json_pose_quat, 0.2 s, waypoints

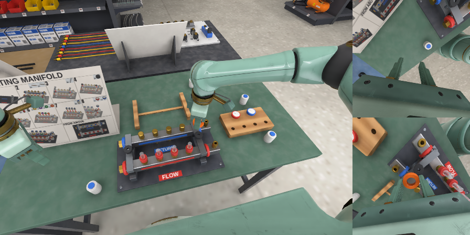R 430 -178 148, -1 -1 -100, -87 49 0, 41. L 372 304 221, 0 0 -100, -82 -58 0, 41. Base. Camera 106 -17 630, 59 -14 -79, -23 -97 0
{"right": {"position": [0.430, -0.178, 0.148], "rotation": [0.004, 0.503, -0.864, 0.001], "gripper": 0.041}, "left": {"position": [0.372, 0.304, 0.221], "rotation": [0.001, -0.888, 0.459, 0.001], "gripper": 0.041}, "base": [0.000, 0.000, 0.000]}

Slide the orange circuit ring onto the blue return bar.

{"right": {"position": [0.447, -0.136, 0.161], "rotation": [-0.002, 0.569, -0.822, 0.001], "gripper": 0.031}, "left": {"rotation": [0.000, -0.889, 0.459, 0.001]}}
